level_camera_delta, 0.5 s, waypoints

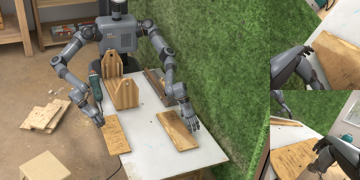R -191 1358 1521, 39 92 -8, 59 -31 -74, 44, tips 17 12 124, 26 74 125, 6 72 125, -15 72 121. L 339 1370 1535, 19 98 5, -31 1 95, 96, tips 17 26 116, 31 -119 115, 6 -120 117, -19 -120 113. Base. Camera 1711, 1 59 81, 100 -1 0

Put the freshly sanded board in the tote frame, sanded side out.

R488505491524529483485t501514499i500495499m500497499r500499500 L500500500500500500500t500500500i500500500m500500500r500500500 B500500500
